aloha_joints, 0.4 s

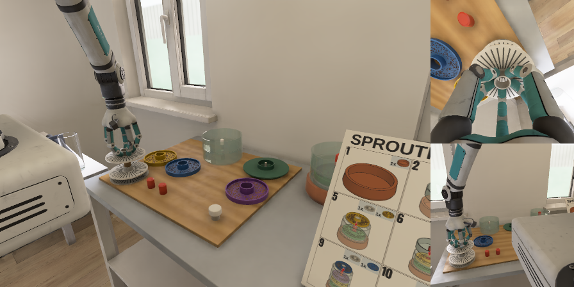R joints -45 47 94 0 39 -45, 462 404 108, 0 0 -100, 0 100 0, 27, tips 0 -21 147, 20 -7 146, 14 18 146, -13 18 147, -21 -7 146. Torso joints 734. Base. Camera 81 -386 434, 67 64 -36, 67 -74 -6
[-0.785, 0.821, 1.647, 0.002, 0.674, -0.788, 0.17, 0.000, -0.021, 0.147, 0.020, -0.007, 0.146, 0.014, 0.018, 0.146, -0.013, 0.018, 0.147, -0.021, -0.007, 0.146, 0.734, 0.000, 0.000, 0.000]

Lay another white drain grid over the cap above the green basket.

[-0.673, 0.694, 1.720, 0.001, 0.728, -0.900, 0.08, 0.000, -0.014, 0.144, 0.014, -0.005, 0.142, 0.008, 0.011, 0.142, -0.007, 0.009, 0.142, -0.014, -0.005, 0.142, 0.734, 0.000, 0.000, 0.000]
